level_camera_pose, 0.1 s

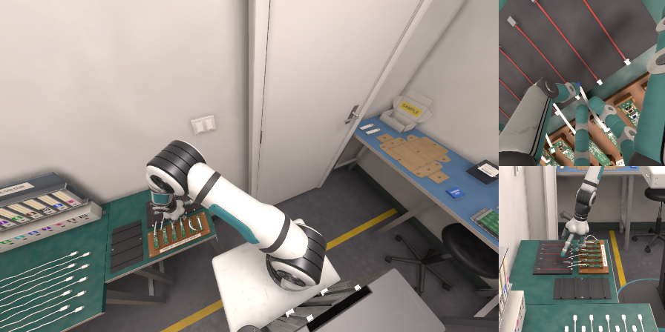R -376 893 398, -8 97 23, 33 24 -91, 19, tips 0 -18 147, 113 -37 129, 10 14 147, -11 15 147, -112 -36 129. Base. Camera 1731, 0 77 63, 100 0 0
R406723350492597523533524409019t500500500i500500500m500500500r500500500l500500500 B500500500

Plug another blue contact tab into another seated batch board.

Rt500501500l499500500
